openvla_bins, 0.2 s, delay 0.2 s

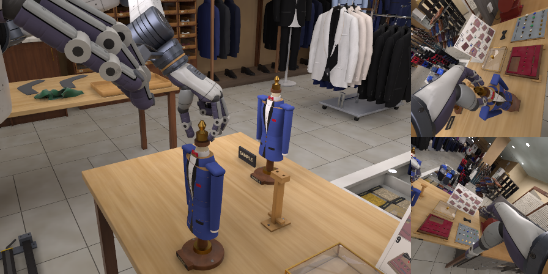R -105 -12 254, 31 82 49, 88 -44 16, 96, tips 15 -12 123, 21 106 124, 4 106 125, -13 107 122, -28 104 102. L -8 -10 737, 0 92 40, -98 -9 20, 29, tips 15 -24 125, 24 -69 125, 7 -69 125, -10 -40 66, -21 -39 60. Camera 1458, 0 -92 -40

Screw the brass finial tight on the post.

128 128 128 128 128 128 255 128 128 128 128 128 128 128 128 128 128 128 128 128 128 128 128 128 128 128 60 99 78 128 128 128 128 128 128 128 128 128 128 128 128 128 128 128
